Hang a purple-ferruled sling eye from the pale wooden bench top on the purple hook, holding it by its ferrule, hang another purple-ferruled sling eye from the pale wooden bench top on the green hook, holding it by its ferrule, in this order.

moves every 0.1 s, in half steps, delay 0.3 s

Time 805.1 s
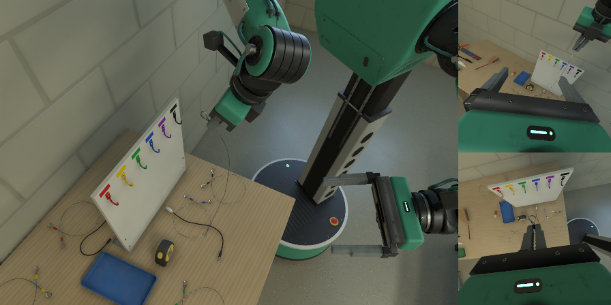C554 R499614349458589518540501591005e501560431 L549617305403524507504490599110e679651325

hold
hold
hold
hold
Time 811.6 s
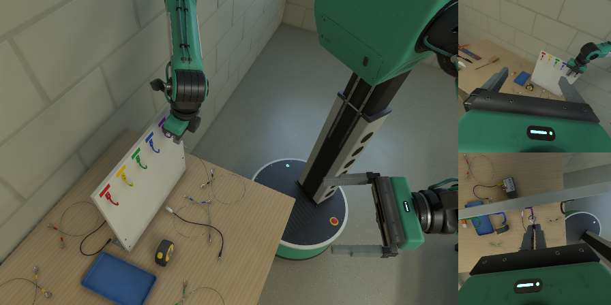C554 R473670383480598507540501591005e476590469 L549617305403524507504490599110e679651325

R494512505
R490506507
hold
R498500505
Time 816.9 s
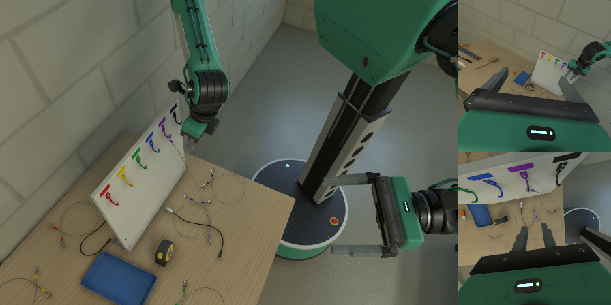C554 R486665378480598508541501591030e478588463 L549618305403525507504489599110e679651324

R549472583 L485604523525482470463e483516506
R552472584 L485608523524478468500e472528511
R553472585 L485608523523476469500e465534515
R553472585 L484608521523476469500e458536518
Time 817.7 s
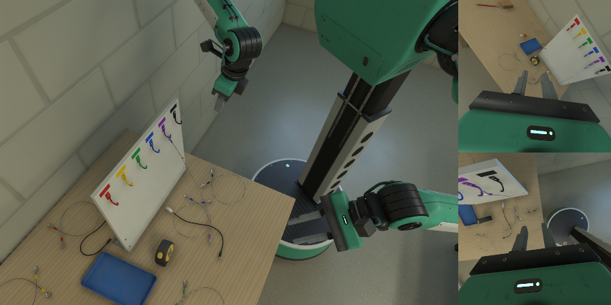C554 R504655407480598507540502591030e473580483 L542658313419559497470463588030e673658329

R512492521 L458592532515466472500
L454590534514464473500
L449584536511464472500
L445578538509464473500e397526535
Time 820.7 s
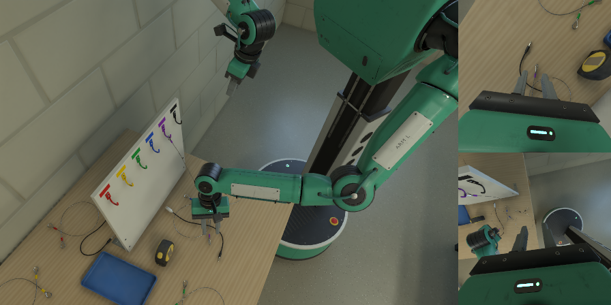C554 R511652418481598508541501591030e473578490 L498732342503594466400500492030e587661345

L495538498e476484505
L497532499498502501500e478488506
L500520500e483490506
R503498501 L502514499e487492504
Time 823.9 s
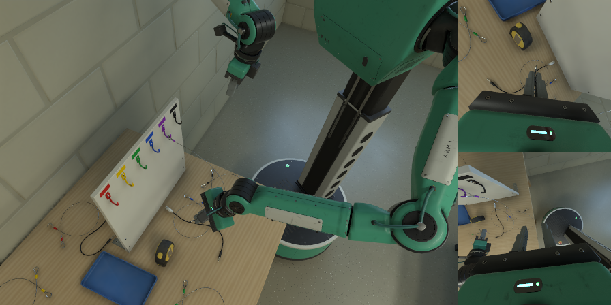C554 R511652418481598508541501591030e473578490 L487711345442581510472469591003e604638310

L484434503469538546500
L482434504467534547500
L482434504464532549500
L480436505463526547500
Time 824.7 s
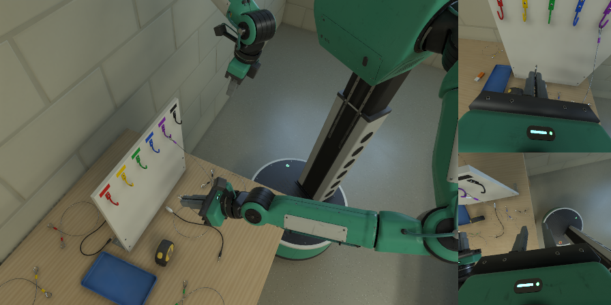C554 R511652418481598508541501591030e473578490 L479683346413540527537518591003e612632303

L470454510457498543500
L464464513458494541500
L462476514459488538500
L465482515462484532500e473570587
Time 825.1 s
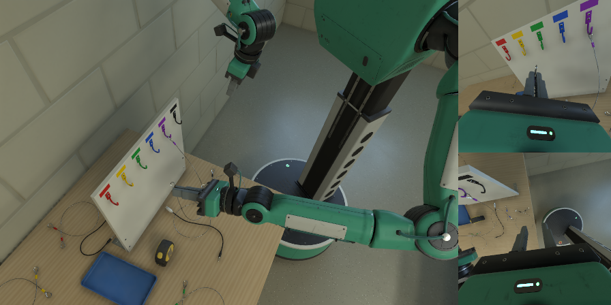C554 R511652418481598508541501591030e473578490 L473671347405516526530556577003e616647312

L473486513465482524500
L478488509469484519500
L486494507478488513500
L495494504488494508500
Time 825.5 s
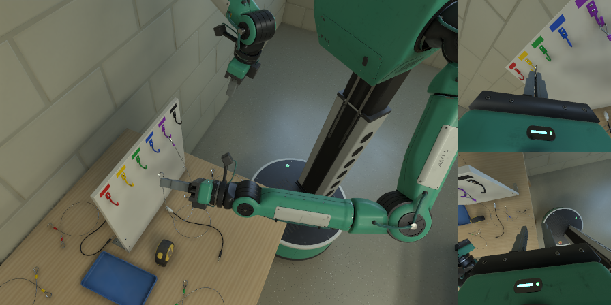C554 R511652418481598508541501591030e473578490 L466665349402496517507581558003e613662328

hold
hold
hold
L501498502
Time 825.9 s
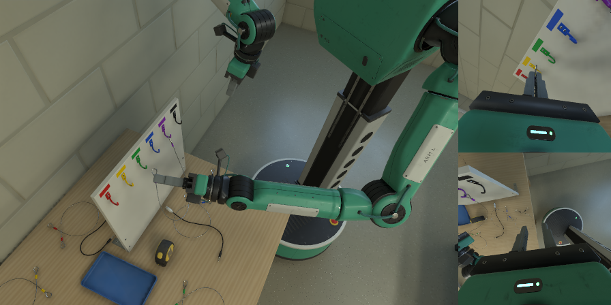C554 R511652418481598508541501591030e473578490 L462663350401487510493590544003e610669338

L499498503
L492498511e484496499
L483498520e476496505
L475498526e469496515
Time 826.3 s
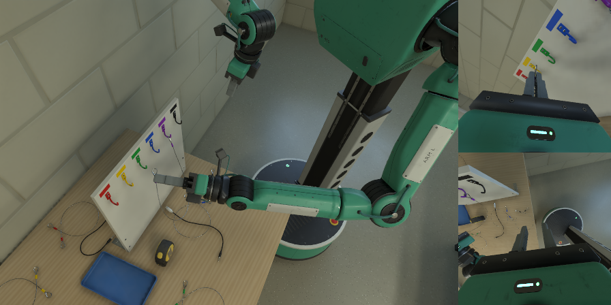C554 R511652418481598508541501591030e473578490 L462663350401487510493590544003e610669338

L474500528e467496519
L478506524e471496514
L487512515e479498508
L495514507e487496502
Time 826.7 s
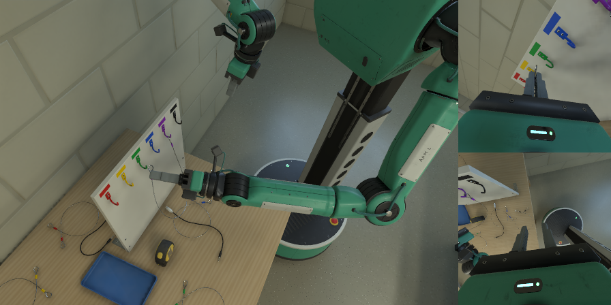C554 R511652418481598508541501591030e473578490 L458663353401487510493590544003e606669340

L502516504e492494497
L503516501e493494495
L503518501e493494495
L499516503e490494498
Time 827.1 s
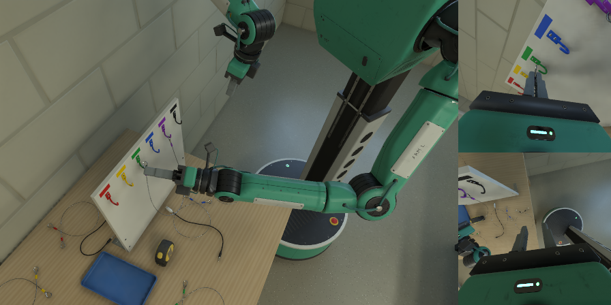C554 R511652418481598508541501591030e473578490 L454666357401487510493590544003e602669343

L497512504e488494499
L497504504e488496499
Le493496499
hold
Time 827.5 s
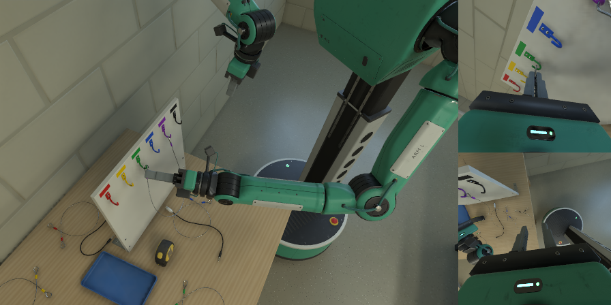C554 R511652418481598508541501591030e473578490 L454670357401487510493590544003e602668342

hold
L503498501
hold
L503498501500500500527
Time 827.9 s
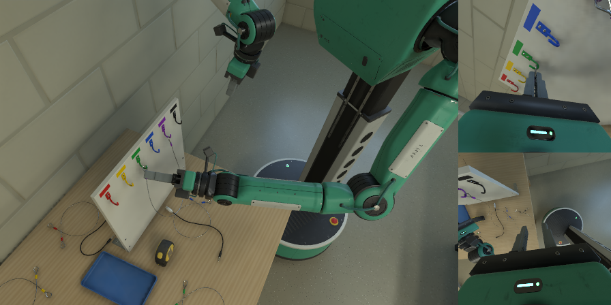C554 R511652418481598508541501591030e473578490 L454671357401487510493590544003e601668343

hold
hold
hold
L509498500
L522498496
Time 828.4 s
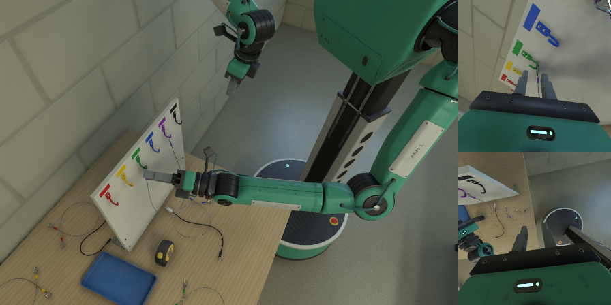C554 R511652418481598508541501591030e473578490 L454671357401487510493590544031e601668343

L539500490
L555502484
L565502484
L573502482
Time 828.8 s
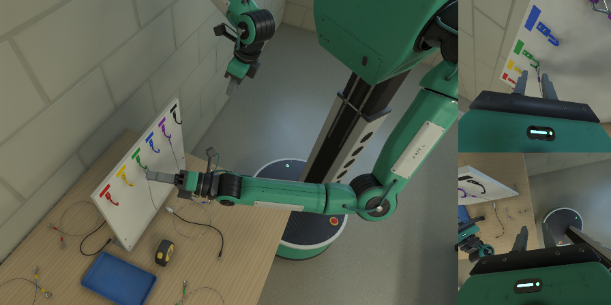C554 R511652418481598508541501591030e473578490 L456671356401487510493590544030e603669342

L571500481500500500500
L564500484
L550500489
L536500491
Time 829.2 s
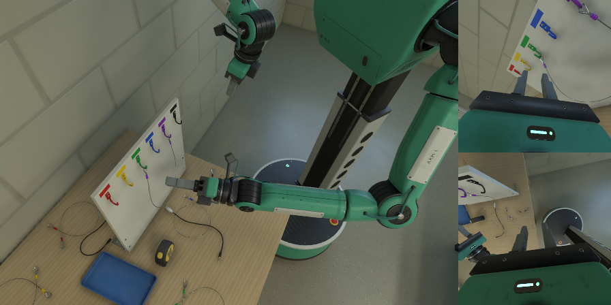C554 R511652418481598508541501591030e473578490 L470672352401488510493590544030e616671339

L522500494
hold
hold
hold
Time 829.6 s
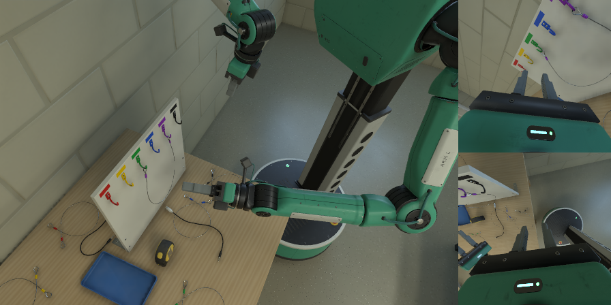C554 R511652418481598508541501591030e473578490 L480672350401488510493590544030e626671336

hold
L504498503
hold
hold
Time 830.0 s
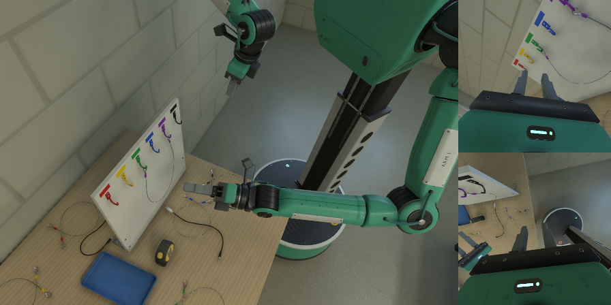C554 R511652418481598508541501591030e473578490 L480672349401488510493590544030e627671335

hold
hold
hold
hold
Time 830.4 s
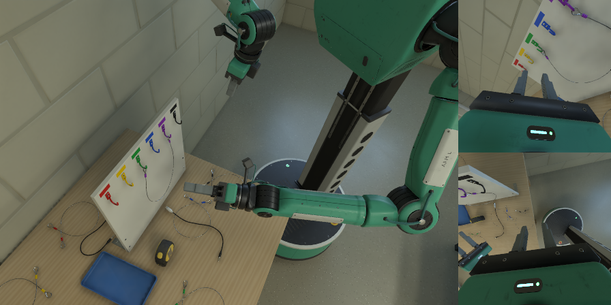C554 R511652418481598508541501591030e473578490 L480672349401487510493590544030e627671335

hold
hold
hold
hold
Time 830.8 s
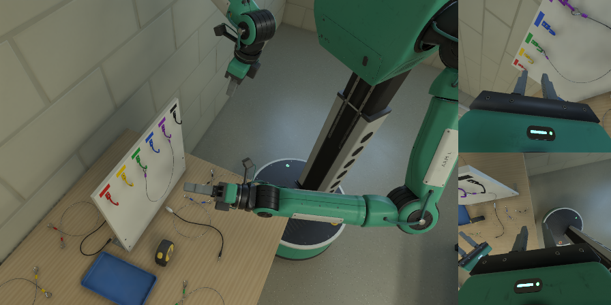C554 R511652418481598508541501591030e473578490 L480672349401487510493590544030e627671335

hold
hold
hold
hold
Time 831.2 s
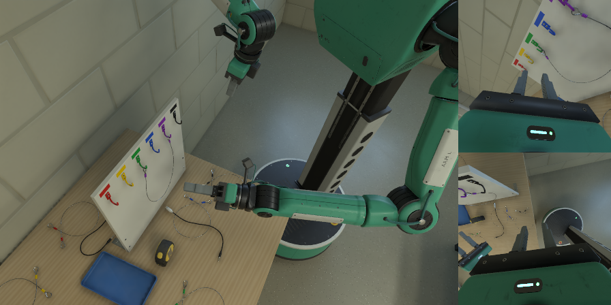C554 R511652418481598508541501591030e473578490 L480672349401487510493590544030e627671335

done
